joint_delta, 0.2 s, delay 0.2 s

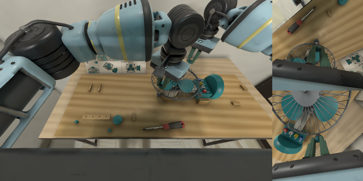R joints 120 38 -80 73 -93 99 80, 620 -282 196, 0 1 -100, 70 71 0, 13. L joints 124 -4 -84 82 94 -97 40, 449 -103 208, -1 1 -100, 72 69 0, 13. Torso joints 364. Base. Head 0 55. Camera 202 0 514, 58 0 -82, 0 -100 0

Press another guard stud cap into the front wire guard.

R495503500505496492506487 L481486489482481518504487 B500500500
